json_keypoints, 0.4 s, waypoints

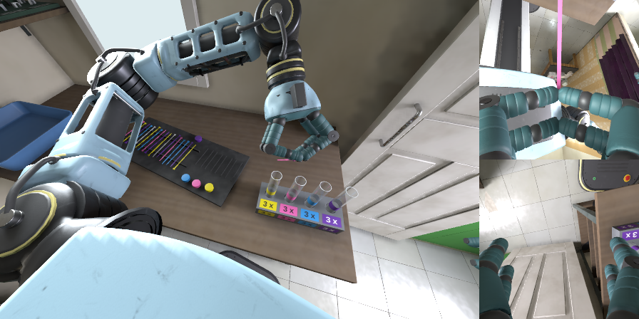R 327 -385 251, 0 0 -100, 0 100 0, 112, tips 19 -66 131, 19 66 131, -19 66 131, -19 -66 131. L 308 8 332, -54 -49 -68, 57 -81 13, 0, tips 19 6 109, 19 -7 110, -19 -6 108, -19 5 108. Base. Head 26 53. Camera 119 31 563, 53 26 -80, 44 -90 0
{"right": {"points": [327.5, -385.1, 370.6, 327.2, -451.0, 250.7, 327.2, -319.3, 250.6], "thumb": [18.6, -65.8, 131.2], "index": [18.6, 65.7, 131.2], "middle": [-18.6, 65.7, 131.2], "ring": [-18.6, -65.7, 131.2]}, "left": {"points": [373.2, 66.7, 413.8, 313.9, 0.1, 332.9, 302.4, 16.3, 330.4], "thumb": [18.5, 5.9, 109.1], "index": [18.6, -7.1, 109.6], "middle": [-18.6, -5.6, 107.9], "ring": [-18.6, 5.4, 108.1]}, "base": [0.0, 0.0, 0.000], "head": [0.454, 0.933]}

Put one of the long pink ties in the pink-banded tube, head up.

{"right": {"points": [327.5, -385.9, 370.3, 327.4, -451.6, 250.3, 327.3, -319.9, 250.4]}, "left": {"points": [404.0, -7.4, 401.0, 332.0, -83.9, 342.1, 318.9, -68.9, 342.0], "thumb": [18.5, 0.3, 105.1], "index": [18.6, 1.9, 103.3], "middle": [-18.6, 1.1, 102.8], "ring": [-18.6, -0.9, 103.0]}, "base": [0.0, -0.2, 0.000]}
